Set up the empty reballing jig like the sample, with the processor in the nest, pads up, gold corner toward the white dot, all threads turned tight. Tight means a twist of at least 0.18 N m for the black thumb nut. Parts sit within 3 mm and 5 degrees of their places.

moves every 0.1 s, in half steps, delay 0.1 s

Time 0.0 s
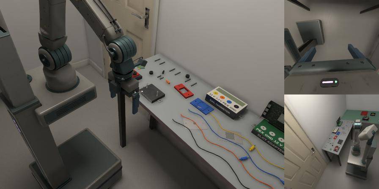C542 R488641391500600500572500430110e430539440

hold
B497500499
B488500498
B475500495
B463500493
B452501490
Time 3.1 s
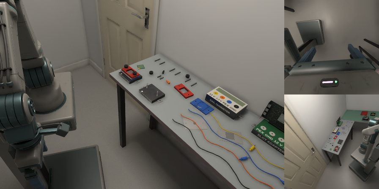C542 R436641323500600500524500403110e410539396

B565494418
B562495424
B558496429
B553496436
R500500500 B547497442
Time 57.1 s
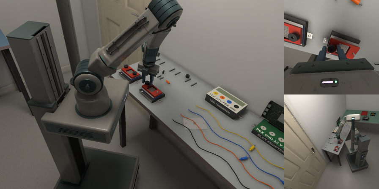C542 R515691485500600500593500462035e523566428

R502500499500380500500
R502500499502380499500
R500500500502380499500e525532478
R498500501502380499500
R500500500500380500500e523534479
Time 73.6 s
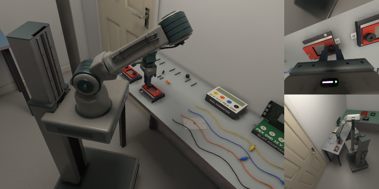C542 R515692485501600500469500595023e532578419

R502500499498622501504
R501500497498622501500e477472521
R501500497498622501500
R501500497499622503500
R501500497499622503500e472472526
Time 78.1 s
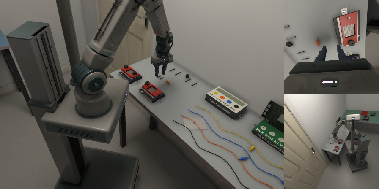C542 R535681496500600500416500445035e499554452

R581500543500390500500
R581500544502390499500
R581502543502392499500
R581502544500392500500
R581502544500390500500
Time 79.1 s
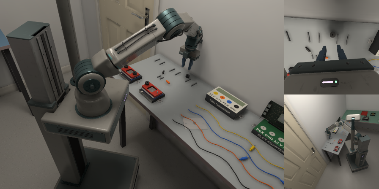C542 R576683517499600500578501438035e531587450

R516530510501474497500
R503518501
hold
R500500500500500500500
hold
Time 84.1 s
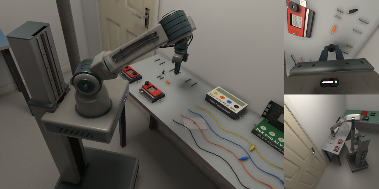C542 R555676495501600500535500594023e532578422

R443500442498390501500e497500431
R444500440498390501500e498506428
R445500441500388500500
R443498442501388502500
R443498442500390500500
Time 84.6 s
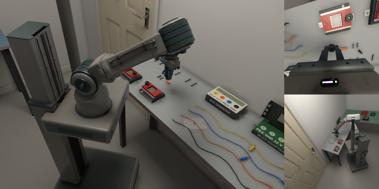C542 R541676480501600500441500581023e531577404

R445500441500392500500e493516431
R448506447500398500500e495522436
R464516464500430500500e502522460
R484524483500466500500
R496518495
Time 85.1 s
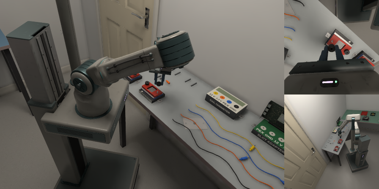C542 R529678468501600501401501515023e529580389

R500508500
hold
hold
R500500500
hold
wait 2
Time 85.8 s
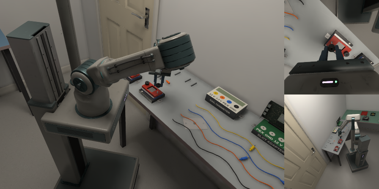C542 R529680468500600501401500513023e530582388

hold
R498516501
R498532501
R498538501
R499530498
R499524498
R500518500
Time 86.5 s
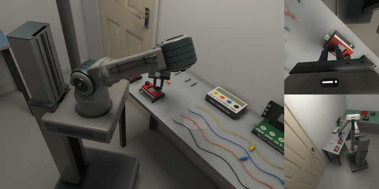C542 R528686468500600500401500513023e532585390

R500516500
R500516500
hold
hold
R499504498498546501500e499496507
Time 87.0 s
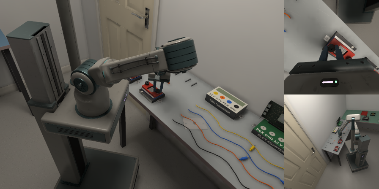C542 R529690468501600501401501514023e533587392

R499504498498594501500
R499504498498620501500e493476519
R499504498499622503500
R499506498499622503500
R499506498499622503500e488474523
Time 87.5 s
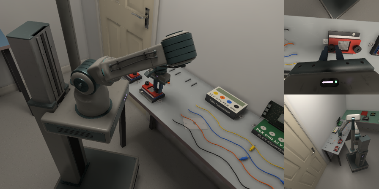C542 R529690468501600500435500576023e532582395

R499506498499622503500
R499506498499622503500e488476523
R499506498498622501500
R499506498498622501500
R499506498499622503500e485474529
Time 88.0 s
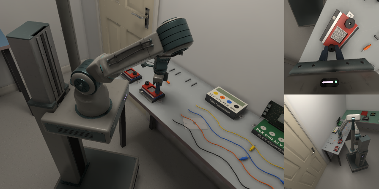C542 R529690468501600500533500594023e528574401

R497506497499622503500
R497506499499622503500e484476532
R497506499499622503500
R497508499499622503500
R499508498499622503500e482476537
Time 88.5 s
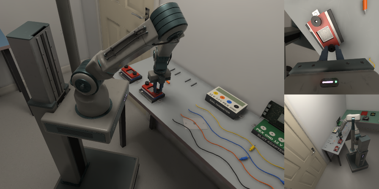C542 R529690468500600500598500518023e523567408

R499508498499622503500e482478537
R499508498499622503500e481480540
R499508498499624503500e478480543
R499508498499624503500e478482543
R499508498499622503500e478484543
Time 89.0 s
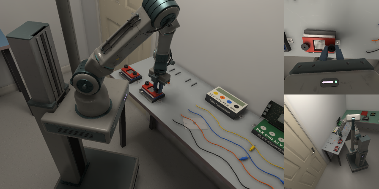C542 R529690468500600500564500423023e517560418

R499508498498622501500e478486543
R499508498498622501500
R499508498498622501500
R498510496498622501500
R498510496500622500500
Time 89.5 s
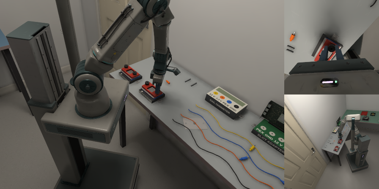C542 R529690468500600500464501407023e510555429

R500510496500622500500
R500510496499622503500e486498537
R500510496499624503500e488500536
R500510496498624501500e484500538
R500510496498622501500e474500554
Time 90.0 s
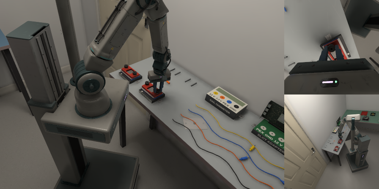C542 R528690468500600501401500485023e504553438

R499510494498614501500e465502564
R502510495497576499500e475504551
Re490506526
hold
hold
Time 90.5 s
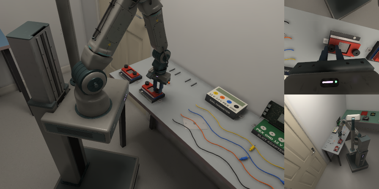C542 R528690468501600501418500557023e498552448

R502510495498498501512
R502510495498488501500e503504512
R500510496499450498500e506504504
R498502501499408498500
R497498499500382500500
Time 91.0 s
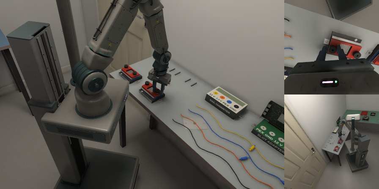C542 R529691468500600500411500545035e498553448

R500498500501374502500
R499500503501374502500
R499500503500374500500
R500500500500372500500
R500500500500372500500e529506458
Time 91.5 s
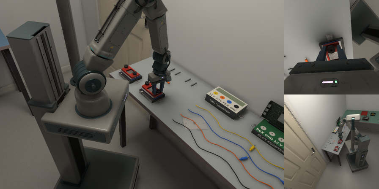C542 R528691468500600500418500443035e503553441

R500500500500374500500
R500500500500374500500
R500500500500372500500
R500500500501372502500
R499500498501374502500
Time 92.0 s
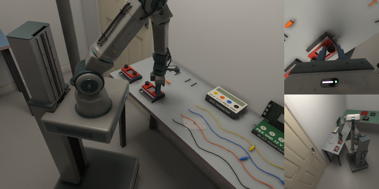C542 R528691468500600500516500401035e510555431

R500500500502374499500
R498500501502372499500e530522454
R500500500500372500500
R502500499500374500500
R500500500500374500500
